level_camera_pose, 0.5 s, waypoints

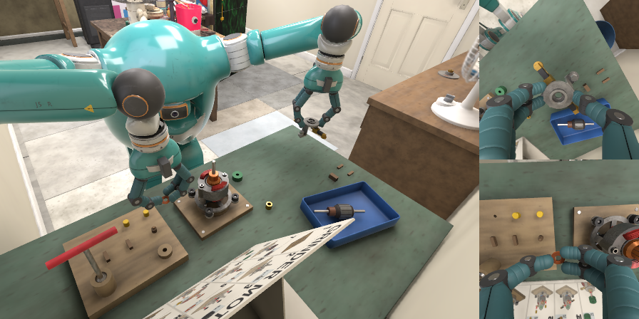R -121 422 360, 5 100 2, 77 -5 63, 8, tips 0 -16 130, 12 9 131, -12 10 131. L 216 368 606, 0 100 -1, 100 0 -3, 35, tips 0 26 145, 12 -25 146, -12 -27 146. Base. Camera 526, 4 65 76, 100 -7 0
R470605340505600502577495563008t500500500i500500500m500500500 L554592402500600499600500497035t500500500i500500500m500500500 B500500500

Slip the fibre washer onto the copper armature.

R487586351505600503577495564000t500504498i500497499m500497499 L554592402499600499600500497021t500489496i500508498m500509498
